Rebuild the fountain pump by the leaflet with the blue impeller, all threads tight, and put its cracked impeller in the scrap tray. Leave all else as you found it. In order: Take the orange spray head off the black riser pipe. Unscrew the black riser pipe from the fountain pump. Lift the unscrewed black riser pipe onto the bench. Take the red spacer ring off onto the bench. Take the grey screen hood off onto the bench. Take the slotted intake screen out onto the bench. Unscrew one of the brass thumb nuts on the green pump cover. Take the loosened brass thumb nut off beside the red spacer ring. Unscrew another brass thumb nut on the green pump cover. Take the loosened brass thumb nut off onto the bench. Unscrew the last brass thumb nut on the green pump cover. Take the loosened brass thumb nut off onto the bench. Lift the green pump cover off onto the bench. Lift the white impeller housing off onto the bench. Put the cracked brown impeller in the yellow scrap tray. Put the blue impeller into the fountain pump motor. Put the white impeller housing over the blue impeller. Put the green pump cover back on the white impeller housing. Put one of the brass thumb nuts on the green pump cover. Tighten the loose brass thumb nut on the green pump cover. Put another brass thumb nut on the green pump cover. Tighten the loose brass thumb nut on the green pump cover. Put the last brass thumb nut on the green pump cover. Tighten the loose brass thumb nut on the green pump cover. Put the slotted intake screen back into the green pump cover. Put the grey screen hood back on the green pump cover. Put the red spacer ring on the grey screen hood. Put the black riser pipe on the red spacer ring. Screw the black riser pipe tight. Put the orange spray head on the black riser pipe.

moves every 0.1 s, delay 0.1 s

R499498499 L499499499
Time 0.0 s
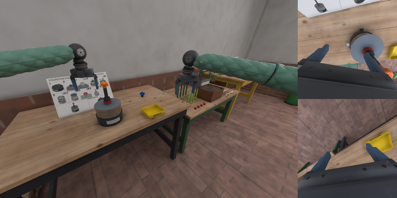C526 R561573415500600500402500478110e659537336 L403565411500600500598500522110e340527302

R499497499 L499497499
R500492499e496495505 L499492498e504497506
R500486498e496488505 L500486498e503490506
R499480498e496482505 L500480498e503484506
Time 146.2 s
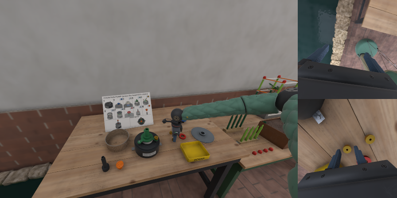C526 R549658400500600500515500599040e652552347 L343581280500600500598500522110e319575167

R492469495500538500500e499489500
R490473494500543500500e495488503
R487477492500544500500e493490505
R485479491500544500500e492490506
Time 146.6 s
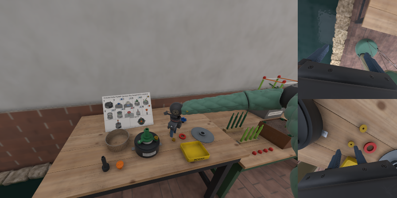C526 R545646398500600500567500575040e652547347 L343581280500600500598500522110e319576167

R484480490500545500500e491491507
R483481490500544500500e488491509
R482483489500544500500e487492510
R481485488500545500500e485492511
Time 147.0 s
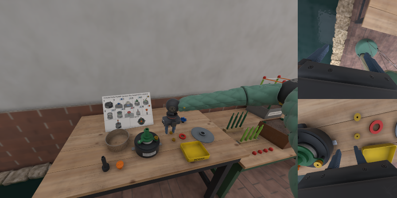C526 R537637394500600500599500516040e649543348 L344581280500600500598500522110e319576167

R480487489500545500500e484493512
R479487488500545501500e482492512
R478489487500545501500e482492512
R478491487500545500500e481491513
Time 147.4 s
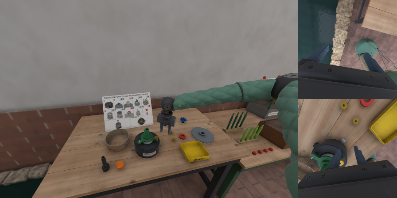C526 R528632388500600500586500450040e644539352 L344582280500600500598500522110e319575167

R477494487500544500500e478493515
R475496486500543500500e476494516
R479505487500533500500e478499515
R486515491500518501500e481506513
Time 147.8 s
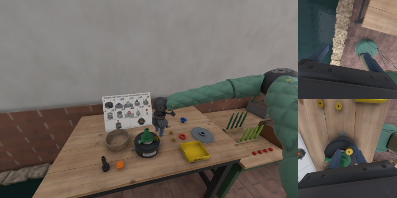C526 R518630384500600501544500410040e635536358 L344582280500600500598500522110e319576167

R493519495500507501500
R499516498
R501510498
R501504499500500500500
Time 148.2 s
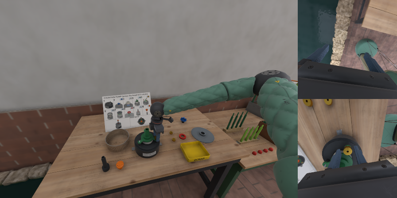C526 R514638381500600500528500404040e631538361 L344582280500600500598500522110e319575167

hold
hold
R501499499
hold
hold
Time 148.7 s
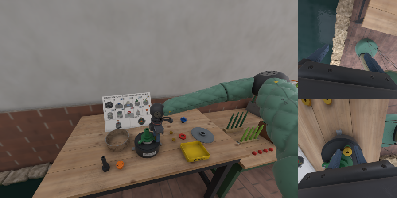C526 R514639381500600500528500404040e631539362 L344582280500600500598500522110e320575167

hold
R501499499500500500460
hold
hold
hold
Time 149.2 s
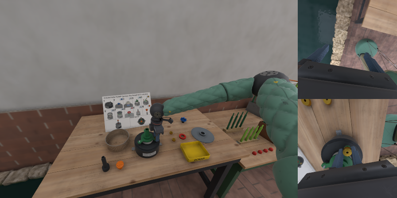C526 R514639381500600500528500404025e631539362 L344582280500600500598500522110e319575167

R501499500500496500500
R501499500500477500500
R501499500500457500500e498501502
R501499500500447500500
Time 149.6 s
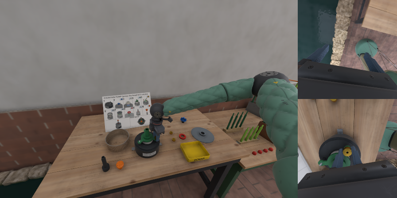C526 R514639381500600500550500413025e631539362 L344582280500600500598500522110e319575167

R501499500500446500500e497501502
R501499500500447500500
R501499500500447500500e497501502
R501498500500446500500
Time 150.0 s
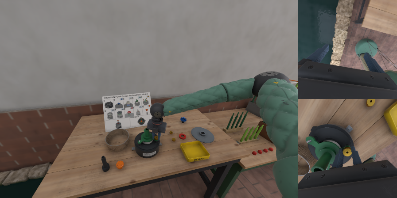C526 R514639381500600500597500477025e631540362 L344581281500600500598500522110e319575167

R501498500500446500500e497501502
R501498500500446500500
R501499500500447500500e495502503
R501499500500447500500
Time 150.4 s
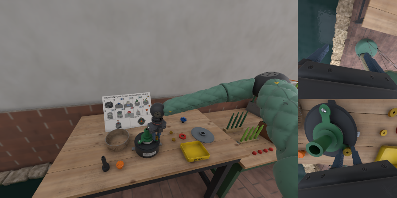C526 R514639381500600500583500555025e631540361 L344581280500600500598500522110e319575167

R501499500500446500500e495501503
R501498500500446500500
R501498500500446500500e497500502
R501498500500447500500
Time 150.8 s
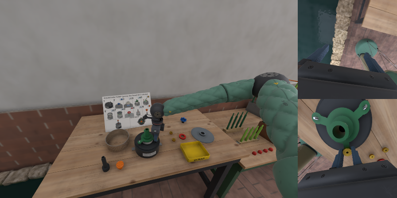C526 R514639381500600500517500599025e631541362 L344582280500600500598500522110e319575167

R501498500500445500500e495502503
R501498500500447500500
R501498500500447500500e497499502
R501497500500445500500
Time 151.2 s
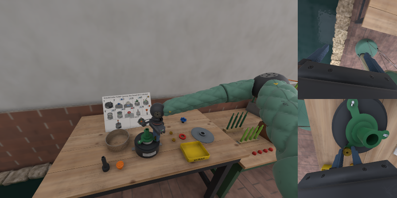C526 R514639381500600500440500580025e631541362 L344582280500600500598500522110e319575167

R501497500500446500500e498501502
R501497500500447500500
R501497500500447500500e495500503
R501496500500445500500
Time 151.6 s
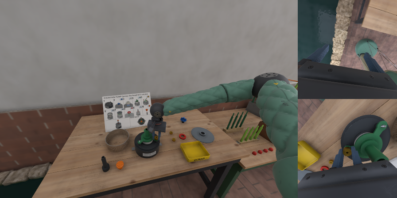C526 R514639381500600500402500521025e631541361 L344582280500600500598500522110e319575167

R501496500500446500500e497500502
R501496500500446500500e496499502
R501496500500450500500e496499502
R501496500500468500500
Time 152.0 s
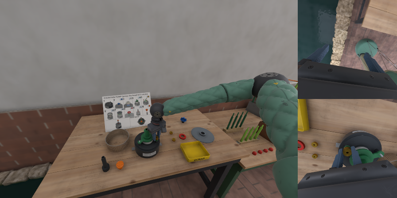C526 R514639381500600500424500435025e631541361 L344582280500600500598500522110e319575167

R501496500500488500500
hold
hold
R501496500500500500511
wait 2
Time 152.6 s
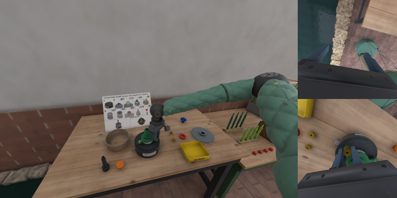C526 R514639381501600500437500422025e631541361 L344581280500600500598500522110e319575167

hold
R501498499500504500500
R501499499500523500500
R501499499500543500500e498501502
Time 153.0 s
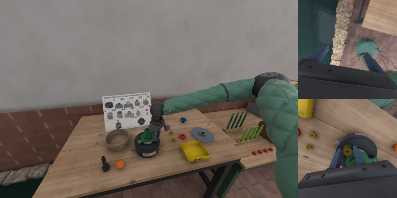C526 R514638381501600500437500423036e631540362 L344582280500600500598500522110e319576167

R501499499500551500500
R501499499500554500500e497499502
R501500499500553500500
R501499499501553500500e497500502
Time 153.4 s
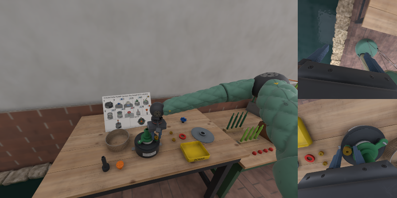C526 R514638381501600499403501476036e631540361 L344582280500600500598500522110e319575167

R501499499501554500500
R501499500500554500500e498499502
R501499500500553501500
R501499499500554500500e497500502
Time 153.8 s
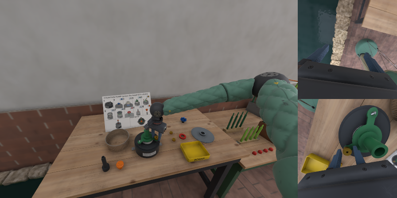C526 R514638381500600499422501562036e631540362 L344581280500600500598500522110e319575167

R502500499500553500500
R501499499500554500500e497500502
R501499499500554500500
R501499499500554500500e497498502
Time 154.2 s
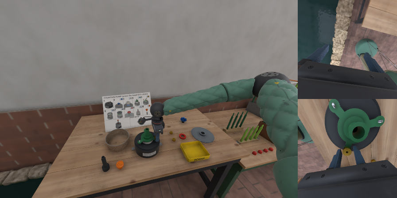C526 R514638381500600499481501598036e631540361 L344581280500600500598500522110e319575167

R501499499501554500500
R501498499501554500500
R501499500500553500500e495500503
R501500500500554500500
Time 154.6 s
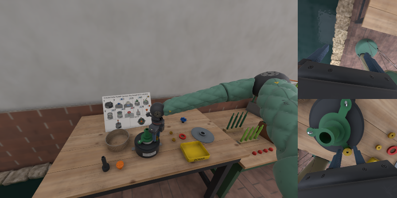C526 R514638381500600500567500574036e631540361 L344582280500600500598500522110e319575167

R501499499500552500500e497499502
R501499499500553500500
R501498499500554500500e497499502
R501499499500554500500
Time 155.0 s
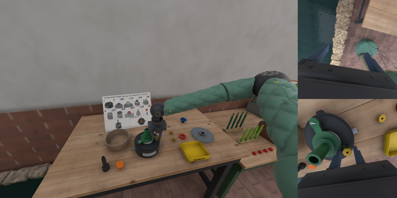C526 R514638381500600500600500502036e631539361 L344582280500600500598500522110e319575167

R501499500500554500500e495500503
R501499500500554500500
R501499499501553500500e497499502
R501500499501549500500
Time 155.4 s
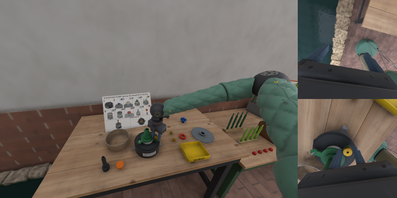C526 R514639381500600500569500428036e631539362 L344582280500600500598500522110e319575167

R501499499500531500500
hold
hold
R501498500500500500464
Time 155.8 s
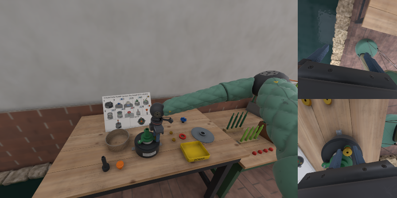C526 R514639381500600500528500404036e631539362 L344581280500600500598500522110e319575167

hold
R501499499
hold
R501499500500496500500
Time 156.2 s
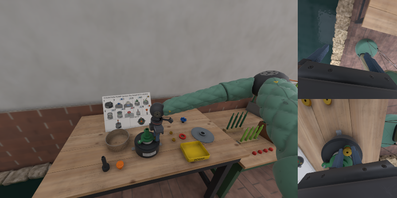C526 R514638381501600500528500404025e631539362 L344581280500600500598500522110e319575167

R501499500500477500500e497499502
R501499500500457501500
R501499500500448501500e497502502
R501499500500447500500
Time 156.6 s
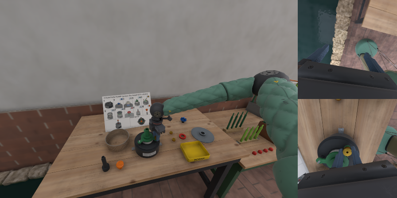C526 R514638381500600500558500419025e631539362 L344581280500600500598500522110e319575167

R501499500500447500500e498501502
R501499500500446500500
R501499500500446500500e497501502
R501499500500447500500
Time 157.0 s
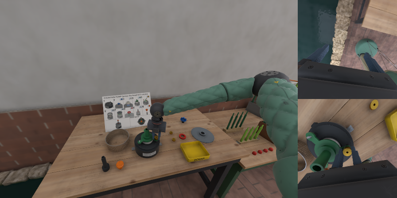C526 R514639381500600500597500477025e631539362 L344582280500600500598500522110e319575167

R501499500500445500500e498500502
R501499500500445500500
R501499500500446500500e498501502
R501499500500447500500
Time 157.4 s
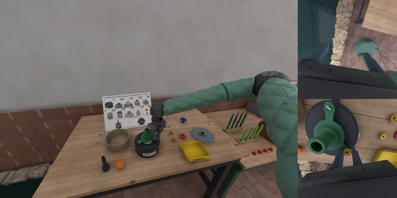C526 R514638381500600500583500556025e631539362 L344581281500600500598500522110e319575167

R501499500500446500500e498501502
R501499500500445500500
R501499500500445500500e496502503
R501499500500446500500
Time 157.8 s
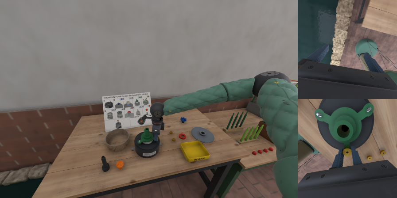C526 R514638381500600500506500600025e631540361 L344581280500600500598500522110e319575167

R501498500500445500500e497500502
R501498500500445500500
R501498500500445500500e497500502
R501498500500447500500
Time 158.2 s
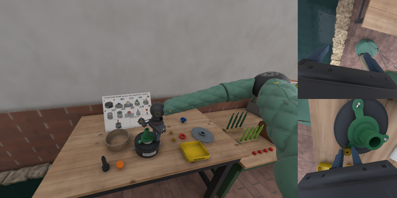C526 R514638381500600500431500573025e631540361 L344581280500600500598500522110e319575167

R501497500500445500500e495502503
R501497500500445500500
R501497500500446500500e497499502
R501497500500447500500
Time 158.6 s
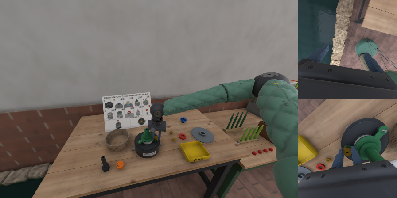C526 R514639381500600500400500499025e632541361 L344582280500600500598500522110e319575167

R501496500500447500500e496500502
R501496500500450500500e497500502
R501496500500468500500e497499502
R501496500500488500500e497499502
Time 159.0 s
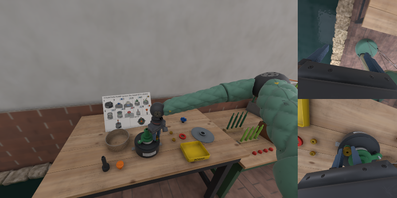C526 R514638381500600500430500429025e632540361 L344581280500600500598500522110e319575167

Re497499502
hold
R501496500500500500511
hold
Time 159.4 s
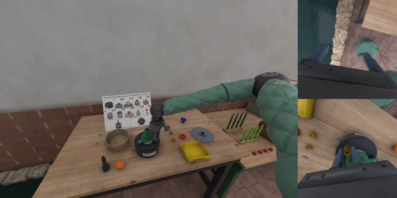C526 R514638381500600500437500422025e631540361 L344582280500600500598500522110e319575167

hold
hold
R501500499500504500500
R501500499500523500500
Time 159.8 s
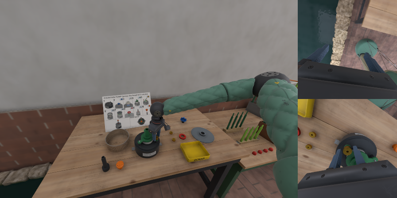C526 R514638381500600500437500422036e631540361 L344582280500600500598500522110e319575167

R501499499500543500500
R501499499500551500500e497499502
R501499499500552500500
R501499499500553500500
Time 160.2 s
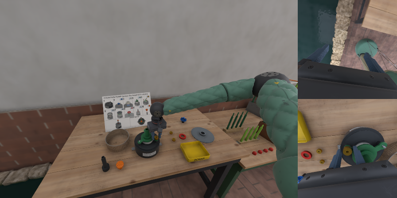C526 R514638381500600500403500476036e631540361 L344581280500600500598500522110e319575167

R501499499500553500500e498500502
R501499500500554500500
R501499500500554500500e497498502
R501500499500554500500
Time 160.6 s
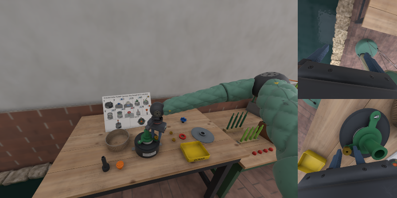C526 R514638381500600499416501554036e631540361 L344582280500600500598500522110e319575167

R501499499501553500500
R501499499501553500500e497500502
R501499499500553500500
R501499499500554500500e497498502
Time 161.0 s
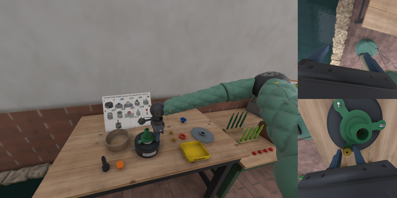C526 R514638381500600500472500596036e631540361 L344581280500600500598500522110e319575167

R502499499500553500500
R501498499500553500500e497500502
R501499499500553500500
R501499500500552500500e497498502
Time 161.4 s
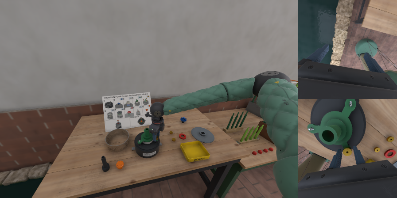C526 R514638381500600500559500580036e631539361 L344581280500600500598500522110e319575167

R501499500501554500500
R501499499501554500500
R501499499500553500500e495500503
R501499500500554500500
